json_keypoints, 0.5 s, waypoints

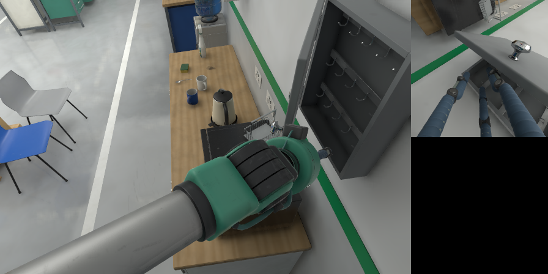R 681 413 1565, 62 49 -61, -47 86 21, 50. Camera 437 89 2034, 1 68 -74, 99 -11 -9
{"arm": {"points": [607.1, 354.1, 1638.3, 698.0, 383.4, 1557.6, 665.0, 443.0, 1572.2]}}

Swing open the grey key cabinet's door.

{"arm": {"points": [526.4, 406.8, 1624.9, 619.1, 431.9, 1545.0, 588.9, 492.9, 1559.4]}}
